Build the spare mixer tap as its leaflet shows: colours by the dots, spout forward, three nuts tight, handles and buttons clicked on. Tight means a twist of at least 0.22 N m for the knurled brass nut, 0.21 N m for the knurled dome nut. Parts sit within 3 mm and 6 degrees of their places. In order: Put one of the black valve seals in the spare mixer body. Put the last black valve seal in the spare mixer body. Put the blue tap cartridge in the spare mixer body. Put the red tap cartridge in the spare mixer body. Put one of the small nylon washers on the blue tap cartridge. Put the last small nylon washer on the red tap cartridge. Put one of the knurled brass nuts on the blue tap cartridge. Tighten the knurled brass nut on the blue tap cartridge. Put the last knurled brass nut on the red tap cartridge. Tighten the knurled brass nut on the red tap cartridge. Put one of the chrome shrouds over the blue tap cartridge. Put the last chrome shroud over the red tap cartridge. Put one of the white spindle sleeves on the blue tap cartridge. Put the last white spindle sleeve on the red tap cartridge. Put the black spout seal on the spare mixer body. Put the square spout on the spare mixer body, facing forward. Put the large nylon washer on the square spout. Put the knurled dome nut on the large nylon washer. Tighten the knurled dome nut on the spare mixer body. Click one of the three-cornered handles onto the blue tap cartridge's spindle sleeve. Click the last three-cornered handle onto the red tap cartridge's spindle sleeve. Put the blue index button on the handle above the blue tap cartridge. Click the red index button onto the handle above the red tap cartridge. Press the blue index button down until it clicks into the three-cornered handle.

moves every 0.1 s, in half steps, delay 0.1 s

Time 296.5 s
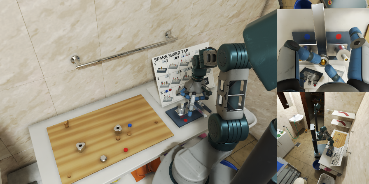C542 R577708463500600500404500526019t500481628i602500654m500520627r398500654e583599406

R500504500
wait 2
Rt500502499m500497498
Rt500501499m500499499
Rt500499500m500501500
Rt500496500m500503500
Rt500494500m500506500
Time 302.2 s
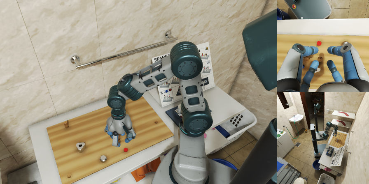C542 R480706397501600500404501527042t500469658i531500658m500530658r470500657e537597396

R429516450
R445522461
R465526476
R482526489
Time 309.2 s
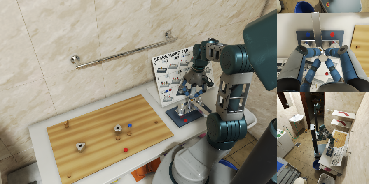C542 R575692462500600499404500526026t500478657i523500657m500522657r478500657e583596398

R506514505i476503487m498476487r521503489
Ri476503487m498476487r521503489
Ri476503487m498476487r521503489
Ri476503487m498476487r521503489
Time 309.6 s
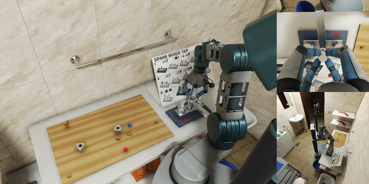C542 R577695464500600500404500526026t500478657i523500657m500522657r478500657e583597400

R500500500i476503487m498476487r521503489
R499506498i476503487m498476487r521503489
R499510498i476503487m498476487r521503489
R497512500i476503487m498476487r521503489
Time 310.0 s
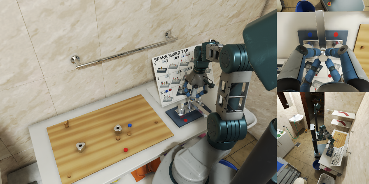C542 R577696463500600500404500526026t500478657i523500657m500522657r478500657e583597400

R498510501i476503487m498476487r521503489
R500510500i476503488m498476487r521503490
R502508499i476503488m498476487r521503490
R500506500i476503487m498476486r521503489
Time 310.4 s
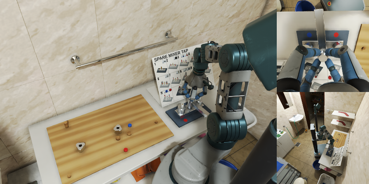C542 R577698463500600500404500526026t500478657i523500657m500522657r478500657e583597401

Ri477503487m498476487r521503489
R498502501i477503487m498476487r521503489
Ri477503487m498476487r521503489
Rt500514494i477503488m498476487r521503489
Ri477503488m498476487r522503489
R498502501500508500500i477503488m498476487r522503489
R498502501500546500500i477503488m497476487r522503489
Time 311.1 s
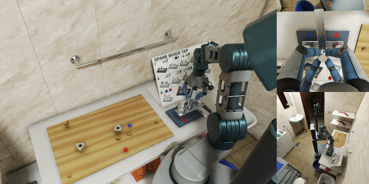C542 R577698463500600500404500527025t500477657i522500657m500522657r478500657e583597402

R498502501500586500500i477503488m497476487r522503489
R498502501500608500500i477503488m497476487r522503489
R498502501500612500500i477503488m497476487r522503489e498500501
R498502501500612500500i477503488m497476487r522503489
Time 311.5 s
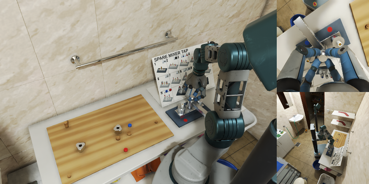C542 R577699463500600500437500578026t500477657i522500657m500522657r478500657e582596402

R498502501500612500500i477503488m497476487r521503489
R498502501500614500500i477503488m497476487r522503489
R498502501500612500500i477503488m497476487r521504489
R498502501500612500500i478503488m497476487r521504489e497498502
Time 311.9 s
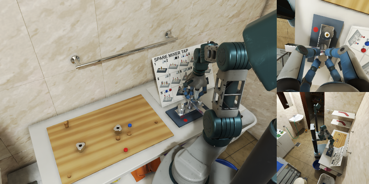C542 R577699463500600500515500599026t500477657i522500657m500522657r478500657e581596402

R498502501500612500500i478504488m497476487r521504489
R498502501500612500500i478504488m497476487r521504489
R498502501500612500500i478504488m497476487r522504488
R498502501502612499500i478504488m497476487r521504489
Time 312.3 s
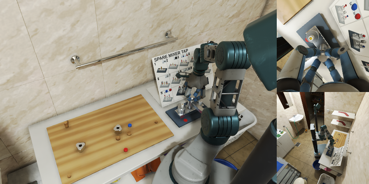C542 R577699463500600499583500556025t500478657i522500657m500522657r478500657e579595402

R498502501502612499500i478504488m497476487r521504489
R498502501500612500500i478504488m497476487r521504489e493500500
R498502501500610500500t499514494i478504489m497476487r521504489
R498500501500610500500i478504489m497476487r521504489
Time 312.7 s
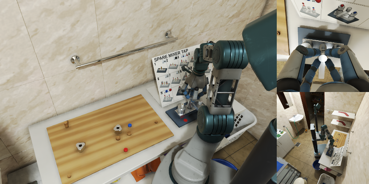C542 R577699463500600500597500478025t500478657i522500657m500522657r478500657e577595402

R498502501500612500500t499514494i478504489m497476487r522504489
R498502501502612499500i478504488m497476487r523504488
R498500501502604499500t499513494i478504489m496476487r522504489e488498501
R498500501500566500500t499513494i478504489m496476487r522504489
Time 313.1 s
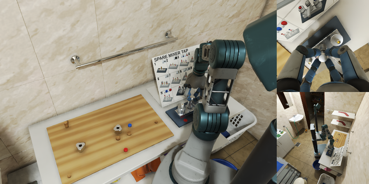C542 R577699463500600500551500414025t500478657i522500657m500522657r478500657e573595403

Rt499513494i478504488m496476487r522504488
R498500501500504500500t499513494i478504489m496476487r522504489
Rt499513494i478504488m496476487r522504488
Rt499513494i478504488m496476487r522504488
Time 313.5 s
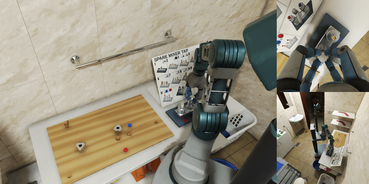C542 R577699463500600500532500405026t500478657i523500657m500522657r478500657e573594403

R498502501t499510496i483503492m497482491r517503492
Rt500503499i494501498m499494498r506501498
Rt500499500i501500500m500501500r499500500
Rt500497500i503500500m500503500r497500500
Rt500495500i505500500m500504500r495500500
Rt500494500i505500500m500505500r494500500
Rt500496500m500504499
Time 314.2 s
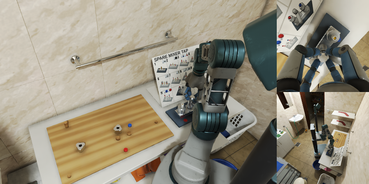C542 R576699463500600500532500405033t500474657i526500658m500526658r475500657e573594403

Rr498500500
R500500500500492500500m500501500
R500500500500454500500
R500500500500412500500
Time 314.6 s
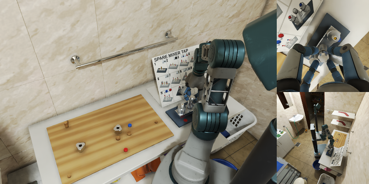C542 R576699463500600500534500406040t500470657i530500658m500530657r471500658e573594403

R500498500500390500500
R500498500500386500500
R500500500500388500500e519504499
R500500500500388500500
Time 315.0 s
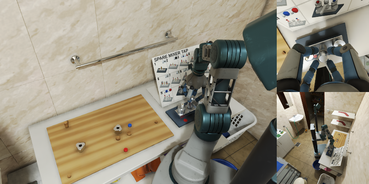C542 R576699463500600500588500453041t500470657i530500658m500530658r471500658e575595403

R502500499500388500500
R500500500500386500500
R500500500500386500500
R500500500500388500500
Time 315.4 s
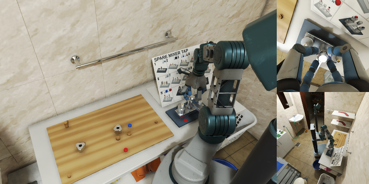C542 R576699463500600500594500533041t500470657i530500658m500530658r471500658e578595402

R500500500500388500500e516504501
R500500500500388500500
R500500500498388501500
R498500501500386500500
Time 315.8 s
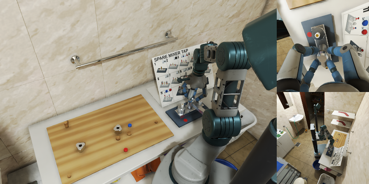C542 R577699463500600500539500592041t500470657i530500658m500530658r471500658e581596402

R500500500500386500500
R502498499500388500500
R500500500500388500500
R498500501500388500500
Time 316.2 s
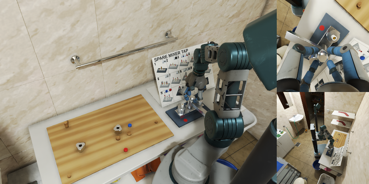C542 R577699463500600500458500591041t500470657i530500658m500530658r471500658e582596402

R500500500500388500500e509506499
R500500500500388500500
R500500500500386500500
R498500501500386500500
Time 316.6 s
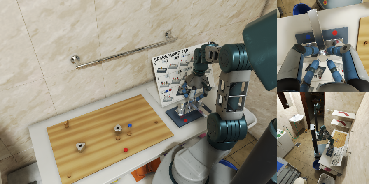C542 R577699463500600500405500530041t500470657i530500658m500530658r471500658e583597402

R500500500500388500500
R500500497502388499500
R499500498502388499500
R500500500500388500500
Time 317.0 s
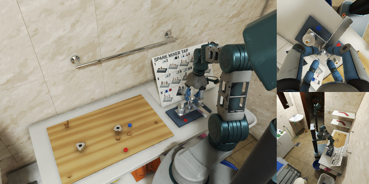C542 R576699463500600500414500450041t500470657i530500658m500530658r471500658e584598402

R501500502500386500500e509508499
R500500500500394500500
R500498497500434500500
R498500501500476500500
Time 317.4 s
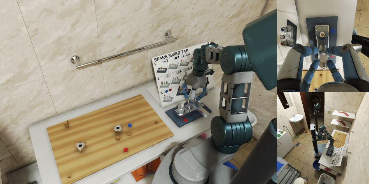C542 R577699463500600500477500403041t500470657i530500658m500530658r471500658e585599401

hold
hold
Rt500505500i494500500m500494500r505500500
hold
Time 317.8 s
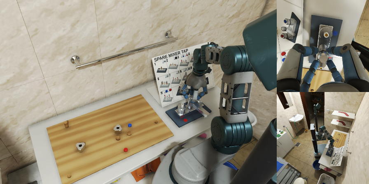C542 R576699464500600500488500401040t500471657i530500658m500530658r471500658e585599401

Rt500505500i494500500m500494500r505500500
Rt500505500i494500500m500494500r505500500
Rt500505500i499500499m500499499r505500500
Rt500501500i497500499m500497499r501500500
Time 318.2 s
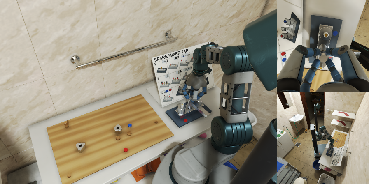C542 R576699463500600500488500401029t500477658i524500659m500525659r476500658e585599401

Rt500505497i489500495m500488495r509500496
Rt500509495i481500492m500481492r516500492
R500500500500506500500t500510495i481500491m500481491r516500492
R500498500500546500500i482500492
R500498500500588500500
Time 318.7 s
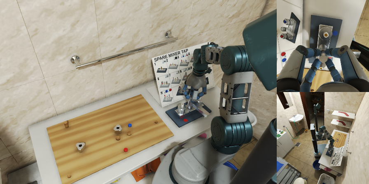C542 R577699464500600500486500401026t500478657i523500658m500523658r478500657e585599401

R499498498500608500500i482500491m500481491r516500492
R499498498500612500500t500511495i479500490m500479490r518500491
R497498500500614500500t500513494i477500488m500477488r521500489
R497498500500614500500t500513493i476500487r522500488e499500498
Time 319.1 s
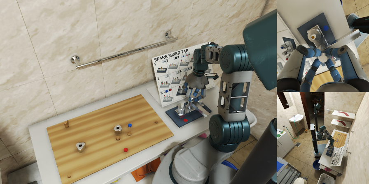C542 R577699463500600500424500435026t500478657i523500658m500523658r478500657e584598402

R497496500500612500500
R497496500500612500500m500477488
R497496500500614500500
R497496500502614499500
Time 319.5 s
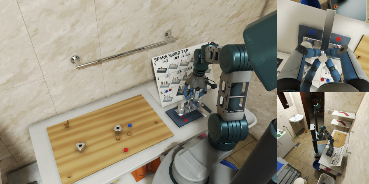C542 R577699463500600500401500512025t500478656i523500658m500523658r478500657e584597402

R497496500500612500500
R497496502500612500500e498498501
R497496502500612500500
R497496502500612500500
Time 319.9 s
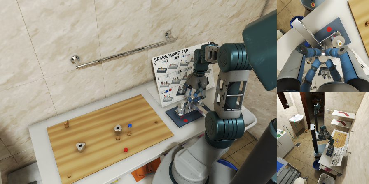C542 R577699463500600500442500582025t500478656i523500657m500523657r478500657e582597402

R497496502500614500500
R497496502500614500500
R497496502502612499500e494498499
R497496502502612499500
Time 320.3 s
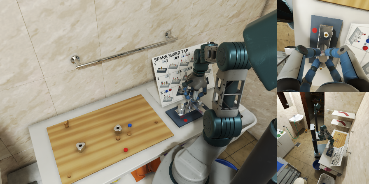C542 R577699463500600499522501598025t500478656i522500657m500523658r478500657e581596402

R498494504500612500500
R498496504500614500500
R500496503502614499500
R500494503502612499500e493498498
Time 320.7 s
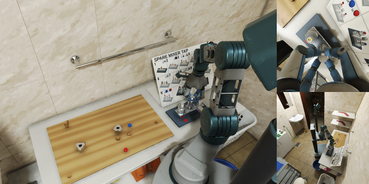C542 R577700463500600499587500550025t500478656i522500657m500523658r478500657e579596403

R500494503500612500500
R500494503501612502500
R500494503502614499500
R500494503502614499500
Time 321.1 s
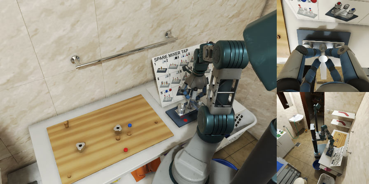C542 R576700463500600499595500469025t500478656i522500657m500523658r478500657e577595403

R500494503500614500500e489498498
R500494500500606500500
R500494500500566500500
R500494500502524499500
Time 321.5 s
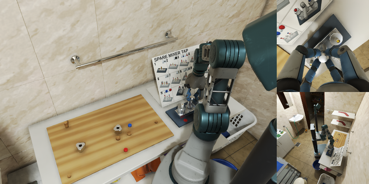C542 R576700463500600500543500410025t500478656i522500657m500523658r478500657e574595403

hold
R500494500500500500500
hold
Rt500509496i482500491m500482491r517500491
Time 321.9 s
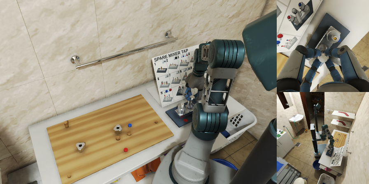C542 R576700463500600500533500406025t500478656i522500657m500523658r478500657e573595403

Rt500503499i494500498m500494498r506500498
Rt500499500i501500500m500501500r499500500
Rt500497500i503500500m500503500r497500500
Rt500495499i505500499m500504499r496500499
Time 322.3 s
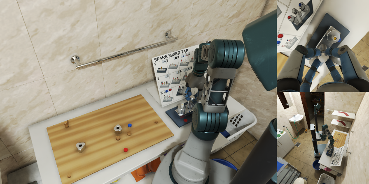C542 R576699463500600500533500406029t500477657i524500658m500525658r476500658e573595403

Rm500503499r497500499
Rt500498500m500503500r497500500
Rt500499501i502500500m500502500r497500500
R500500500500492500500t500499501
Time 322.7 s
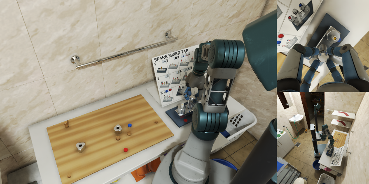C542 R576699463500600500533500406037t500473656i529500657m500529658r473500657e573595403

R500500500500454500500t500498501
R500500500500412500500
R499500498500392500500
R500500500500388500500e520502497
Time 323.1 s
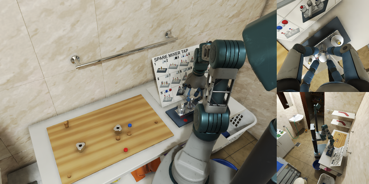C542 R577699463500600500569500428040t500471657i529500657m500530658r471500657e574595403

R500500500500386500500
R502500499500386500500
R498500501500388500500
R498500501500388500500
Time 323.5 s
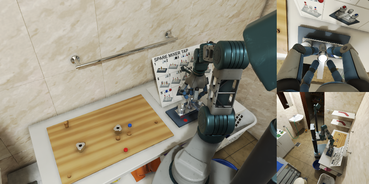C542 R577699463500600500600500503040t500471657i529500657m500530658r471500657e577595402

R500500500498388501500
R502500499498386501500
R500500500500386500500e516504498
R500500500500388500500
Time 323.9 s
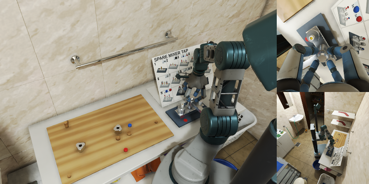C542 R576699463500600500565500576040t500471657i529500657m500530658r471500657e579596402

R500498500500388500500
R497500500500388500500
R500500500500388500500
R502498499500388500500
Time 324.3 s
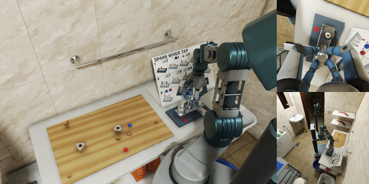C542 R576699463500600500488500599040t500471657i529500657m500530658r471500657e581596402

R500500500500386500500
R500500500500386500500
R500500500500388500500
R500500500500388500500e510506497
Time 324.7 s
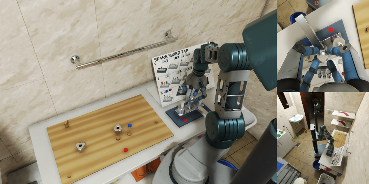C542 R577699463500600500418500558040t500471657i529500657m500530658r471500657e582597402

R499500498500388500500
R500500500500388500500
R498500501500386500500
R498500501500386500500
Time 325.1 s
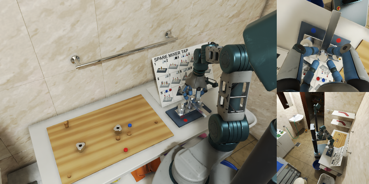C542 R576699463500600500402500479040t500471657i529500657m500530658r471500657e584598401

R502498499500388500500
R502498499502388499500
R500500500502388499500
R499500498500394500500
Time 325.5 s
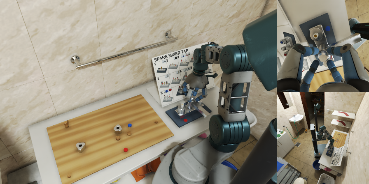C542 R576699463500600500450500413040t500471657i529500657m500530658r471500657e584598401

R500502500500434500500
R500502500500476500500
R500502500500496500500
hold
